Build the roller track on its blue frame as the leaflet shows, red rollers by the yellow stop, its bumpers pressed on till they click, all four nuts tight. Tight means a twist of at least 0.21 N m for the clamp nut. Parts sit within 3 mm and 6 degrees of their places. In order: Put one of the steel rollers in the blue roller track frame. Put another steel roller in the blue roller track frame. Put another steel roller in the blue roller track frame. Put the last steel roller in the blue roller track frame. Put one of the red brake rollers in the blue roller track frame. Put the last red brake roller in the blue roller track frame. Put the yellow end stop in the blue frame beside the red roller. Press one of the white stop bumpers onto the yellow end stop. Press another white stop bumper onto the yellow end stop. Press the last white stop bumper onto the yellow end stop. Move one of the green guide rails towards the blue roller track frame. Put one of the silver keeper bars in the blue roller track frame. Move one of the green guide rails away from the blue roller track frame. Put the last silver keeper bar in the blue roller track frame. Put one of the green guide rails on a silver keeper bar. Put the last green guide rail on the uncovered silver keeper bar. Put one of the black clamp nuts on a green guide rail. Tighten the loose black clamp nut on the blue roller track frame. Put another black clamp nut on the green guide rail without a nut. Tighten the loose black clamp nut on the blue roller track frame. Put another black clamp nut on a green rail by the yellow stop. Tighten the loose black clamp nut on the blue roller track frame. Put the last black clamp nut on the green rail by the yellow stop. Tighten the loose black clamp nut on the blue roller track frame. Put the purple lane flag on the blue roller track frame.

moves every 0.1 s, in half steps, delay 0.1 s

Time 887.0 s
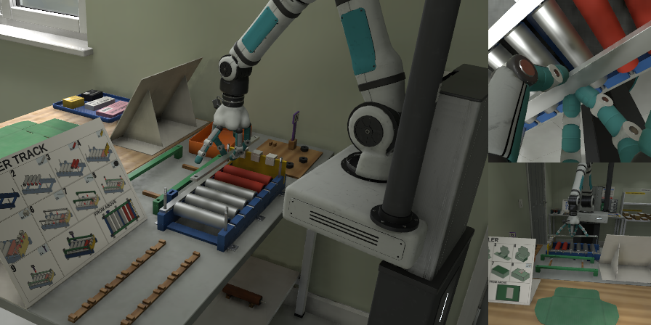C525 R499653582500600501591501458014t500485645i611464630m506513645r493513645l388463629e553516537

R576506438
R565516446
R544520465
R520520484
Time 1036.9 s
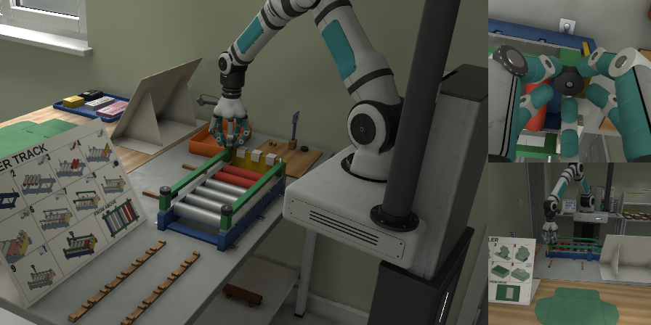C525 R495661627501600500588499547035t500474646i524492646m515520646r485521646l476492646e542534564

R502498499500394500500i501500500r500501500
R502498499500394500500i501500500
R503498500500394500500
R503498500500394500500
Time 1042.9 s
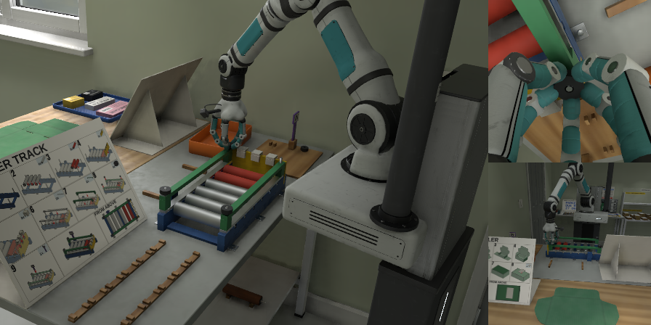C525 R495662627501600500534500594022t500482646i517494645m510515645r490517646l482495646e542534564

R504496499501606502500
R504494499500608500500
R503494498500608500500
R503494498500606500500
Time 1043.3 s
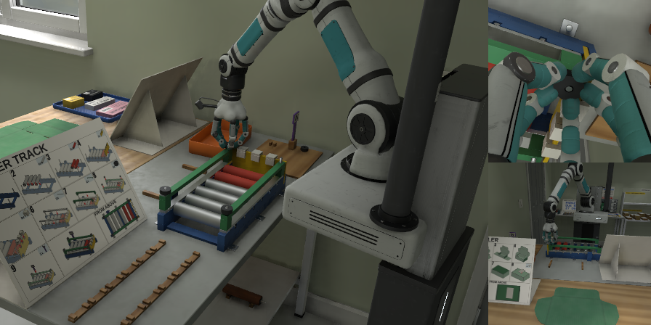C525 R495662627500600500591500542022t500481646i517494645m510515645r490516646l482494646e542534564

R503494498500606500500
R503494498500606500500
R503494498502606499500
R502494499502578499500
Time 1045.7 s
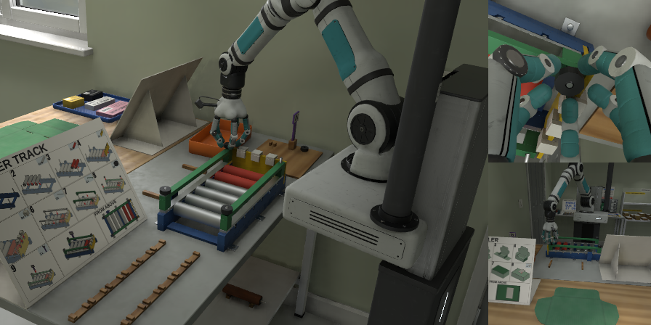C525 R495661627500600500576500564037t500473647i525492647m516522647r485521646l475492646e542534564

R502498499500394500500
R502498499500394500500
R502498499500396500500
R502500499500396500500
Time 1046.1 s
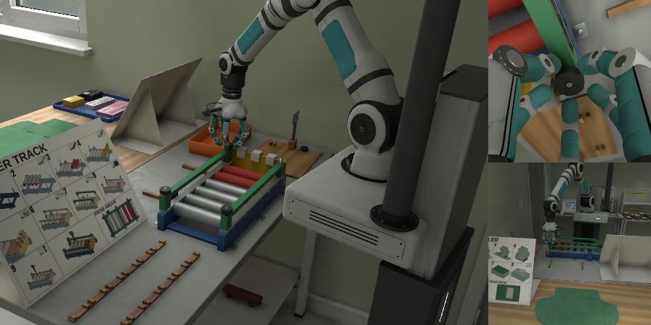C525 R495661627500600500518500598037t500473647i525492647m516522647r485521646l475492646e542533564

R502500499500394500500
R502498499500394500500
R502498499500394500500
R502498499500394500500
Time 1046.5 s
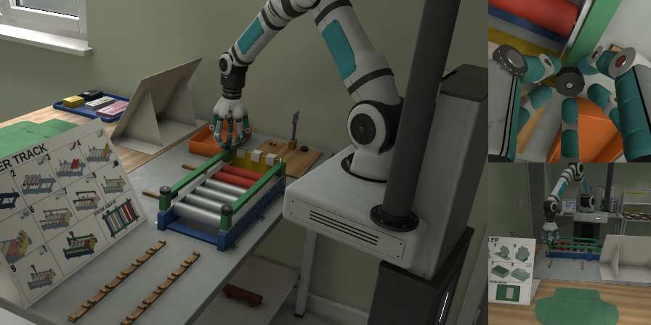C525 R495661627500600500443500582037t500473647i525492647m515522647r485521646l475492646e542534564

R503498500500394500500
R503498500500394500500
R502498499502394499500
R502498499502394499500
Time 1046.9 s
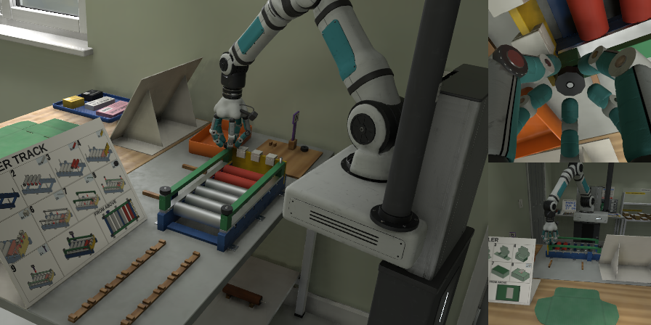C525 R495661627500600500402500518037t500473647i525492647m515522647r485521646l475492646e542534564

R502498499500394500500
R502498499500396500500
R502498499500396500500
R502498499500394500500
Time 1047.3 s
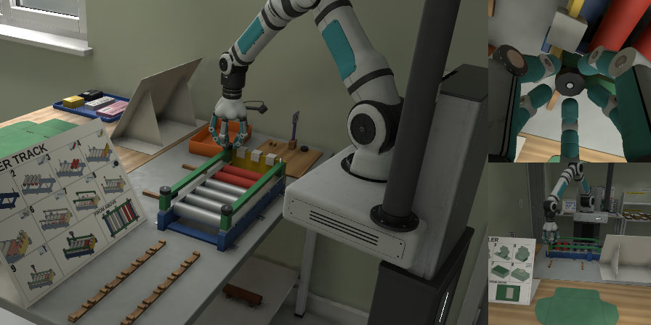C525 R495661627500600500418500443037t500473647i525492647m515522647r485521646l475492646e542534564

R502498499500394500500
R502498499500394500500
R502498499500394500500
R502500499500412500500
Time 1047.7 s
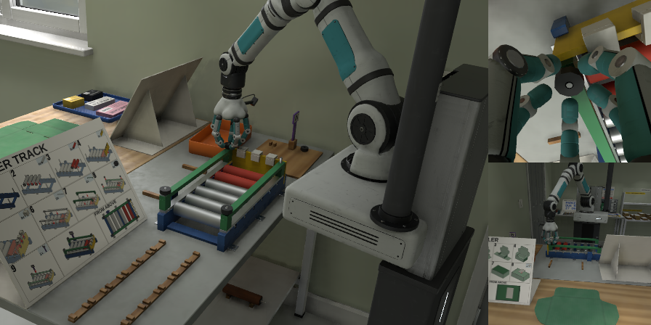C525 R495661627500600500491500400037t500473647i525492647m515522647r485521646l475492646e542534564

R502504499500440500500
R503504500500466500500
R503502500
hold
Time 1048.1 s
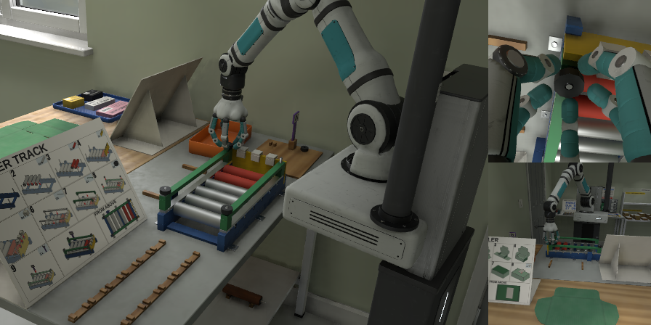C525 R495662627500600500539500408037t500473647i525492647m515522647r485521646l475492646e542534564

hold
Rt500501500i499501500m500499500
Rt500504500i496502500m498496500r501498501l503501501
R502498499501502502500t500505500i495502500m497495500r502497501l506502501
R502498499501508502500t500505500i494502500m496495500r502496500l505501500
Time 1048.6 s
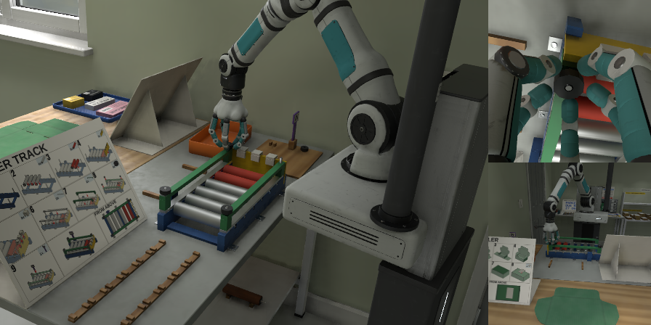C525 R495662627500600500540500408035t500474647i524492647m515521647r485521646l475492647e542534564

R502498499500518500500t500505500i494502500m496495500r503495500l506502500
R502498499500550500500t500505500r503495500l502500500
R502498499500586500500t500506497i491503495m494492495r505493496l510503495
R502500499500602500500t500517490i476508484m484479483r514481485l525508484
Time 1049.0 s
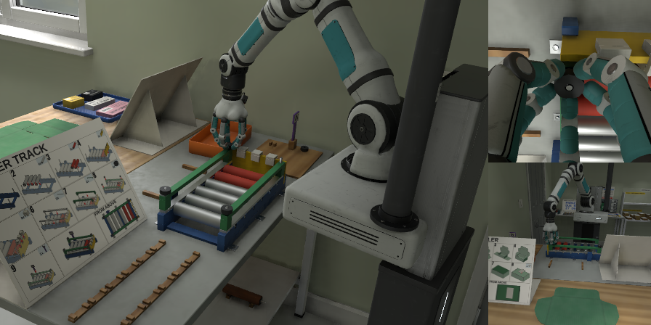C525 R495662627500600500514500401026t500479648i519494648m513517648r488517648l479494648e542534564

R502500499500606500500t500523484i470510476m480473475r518475477l532510476
R502498499500606500500t500521487i472509480m481476479r517477481l529510480
R502496499500606500500t500523485i469509476m479474475r519475477l531512476
R500496500500606500500t500525483i466509472m477471471r521472473l535513472
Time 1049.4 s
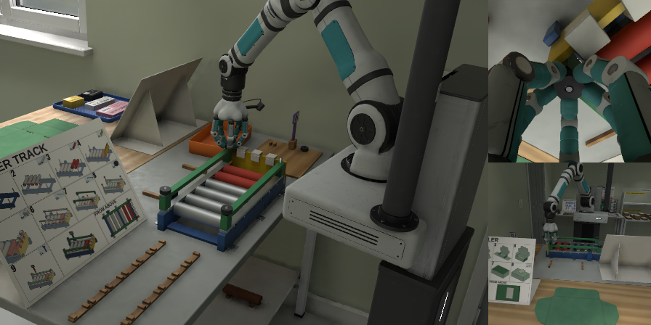C525 R495662627500600500440500420022t500481646i517496646m512515646r488515646l482493646e542534564

R500496500501606502500t500526482i465509471m476470470r522471472l535514471
R500494500501606502500
R500494500500606500500
R501494502500606500500i464509471m475470469r522470471l535514470
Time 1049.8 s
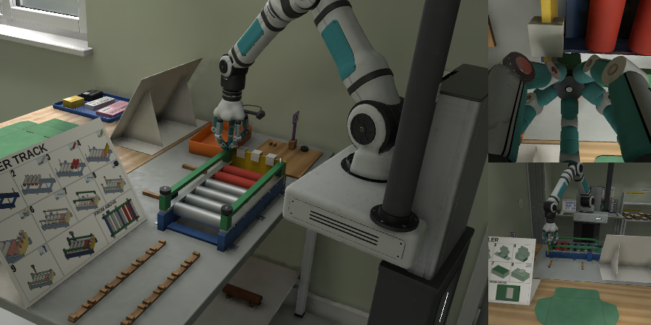C525 R495663627500600500401500486022t500481646i517496646m512514646r489515646l482493646e542534564

R503494500500606500500
R503494500501606502500
R503494500501606502500
R503494500500606500500
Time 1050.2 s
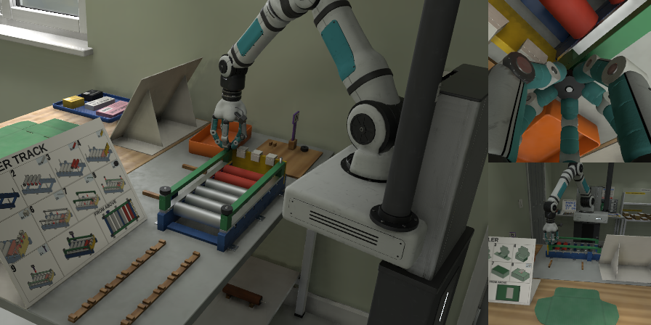C525 R495663627500600500420500560022t500481646i517496646m512514646r489515646l482493646e542534564

R503494500500606500500
R503494500500606500500
R503494500500606500500
R503494500500606500500
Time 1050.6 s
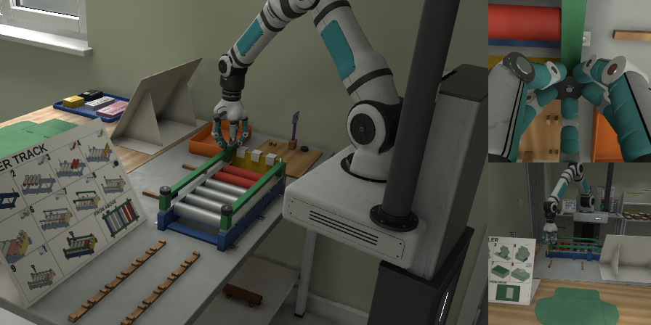C525 R495663627500600500486500599022t500481646i517496646m512514646r489515646l482493646e542534564

R503494500500606500500t500526481i464508470m474471468l535515470
R504494499500606500500
R504494499500604500500
R504494499500604500500t500527480i463509468m473470466r523469468l536516468
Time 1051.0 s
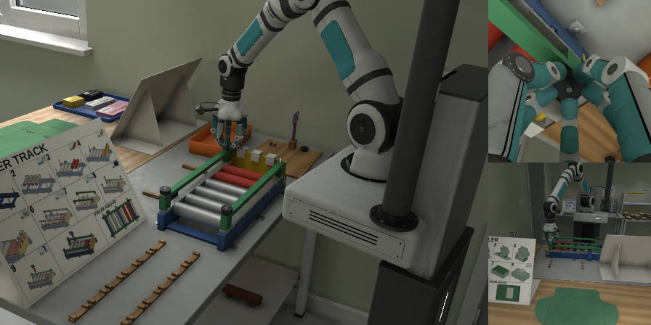C525 R495663627500600500560500580022t500481645i517495646m512514646r489515646l482494646e542534564

R504494499500606500500t500528480i462509468l537516468
R504494499500606500500
R504494499500606500500l537516467
R503494498500606500500
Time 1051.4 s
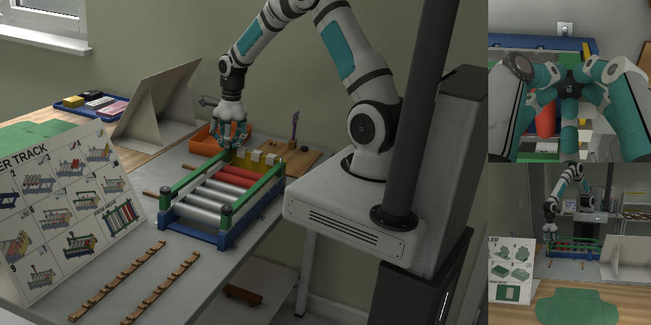C525 R495663627500600500597500524022t500482645i517495646m512514646r489515646l482494646e542534564

R503494498500606500500
R503494498500606500500
R503494498500580500500
R503494498500536500500m472470465l537517467
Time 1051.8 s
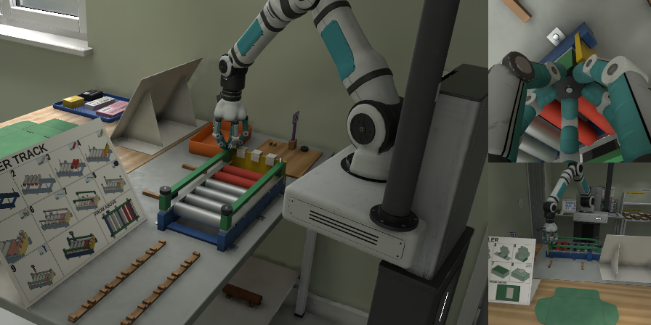C525 R495663627500600500586500448022t500482645i517495646m512514646r489516646l482494646e542534564

R503494498500508500500
hold
Rt500526482i464509470m474470467r523470470l536515470
R503492498t500514492i480504488m485484487r513484488l519509488
R503490498500498500500t500499500i499500500m499500500r500499500l501500500
R503488498500494500500i501500500m500501500r500501500l499500500
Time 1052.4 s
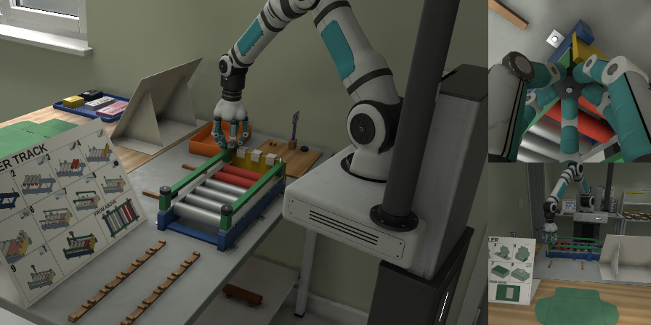C525 R495663627500600500576500435022t500481645i517495646m512514646r489516646l482494646e542534564

R502488499500490500500
R502490499500482500500t500501499i500500499m500500499r500500499l500501499
R502496499500470500500t500500499i500500499m500501499r499501499l500501499
R502498499500446500500t500496499i503499499m502503499r498503499l497500499
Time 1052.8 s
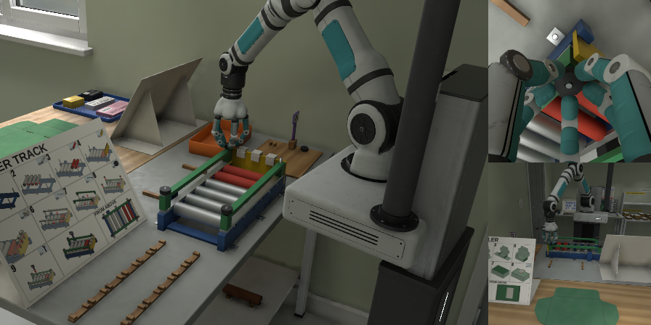C525 R495661627500600500579500439026t500479646i519495646m513516647r488517646l479492647e542534564

R502500499500418500500t500496500m502503500r498503500l496500499
R502498499500400500500t500498500i503498500
R502498499500394500500t500499501i503498501m502502501
R502498499500394500500t500499501i503498501m501502501r499501501l499499501
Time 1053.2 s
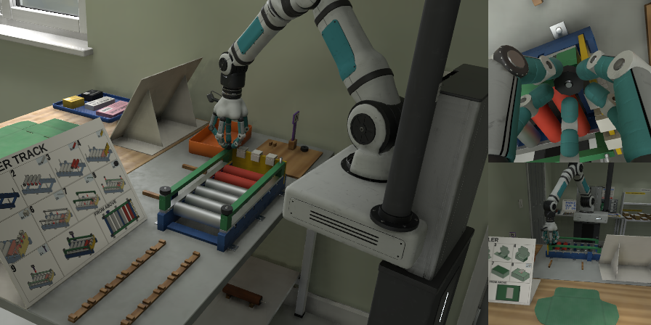C525 R495661627500600500600500492032t500476645i522494645m515518646r486519645l476492646e542534564

R502500499500394500500t500498501m501502501r499502501
R502498499500394500500
R502498499500394500500m500501500
R502498499500394500500m500501500
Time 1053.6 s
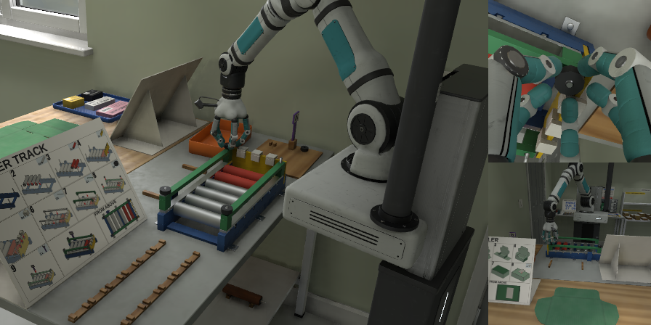C525 R495661627501600500582499557035t500475646i524492646m516520647r485521646l475492646e542534564

R502498499500394500500t500499500
R502498499498394501500
R502498499500396500500
R503498500500396500500
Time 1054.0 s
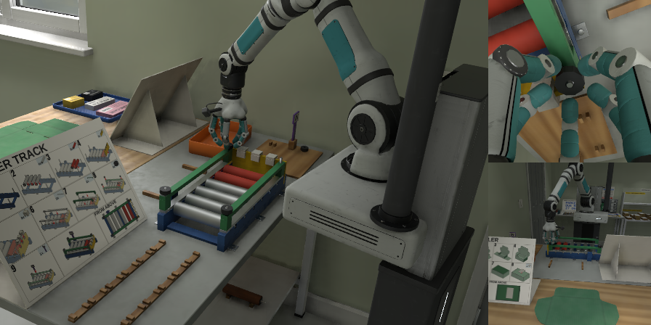C525 R495661627500600500508500600036t500474646i525492646m516521647r485521646l475491647e542534564

R502498499500394500500
R502498499500394500500
R502498499500394500500
R502498499500394500500
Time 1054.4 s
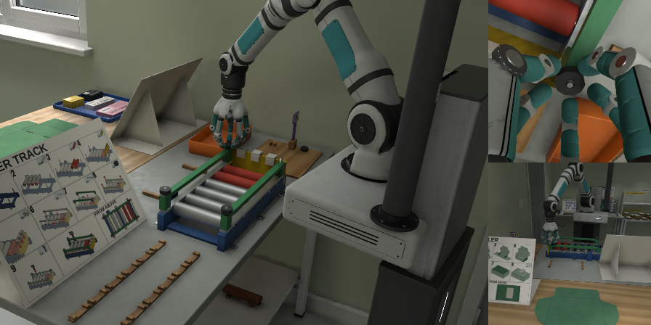C525 R495661627500600500435500576037t500473646i525492646m516521647r485521646l475491647e542533564

R502498499500394500500
R502498499500394500500
R503498500500394500500
R503500500500394500500
